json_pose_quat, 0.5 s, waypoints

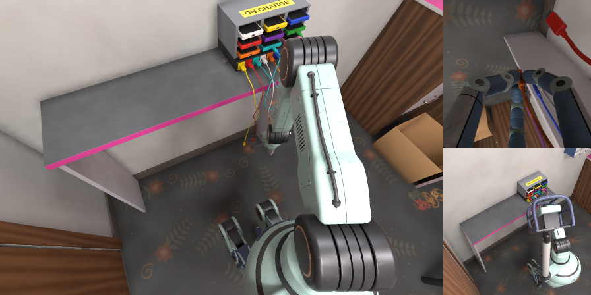R 397 -242 512, 32 -24 -92, 80 -45 39, 10, tips 0 -4 145, 7 12 147, -18 11 147. Base. Head -25 62. Camera 40 183 1389, 43 -20 -88, -42 -91 0
{"arm": {"position": [0.397, -0.242, 0.512], "rotation": [0.186, 0.848, 0.490, 0.080], "gripper": 0.010, "thumb": [0.000, -0.004, 0.145], "index": [0.007, 0.012, 0.147], "middle": [-0.018, 0.011, 0.147]}, "base": [0.000, 0.000, 0.000], "head": [-0.436, 1.081]}

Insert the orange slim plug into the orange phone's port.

{"arm": {"position": [0.385, -0.239, 0.522], "rotation": [0.175, 0.851, 0.490, 0.068], "gripper": 0.009, "thumb": [0.000, 0.010, 0.137], "index": [-0.004, -0.005, 0.138]}, "head": [-0.434, 1.079]}
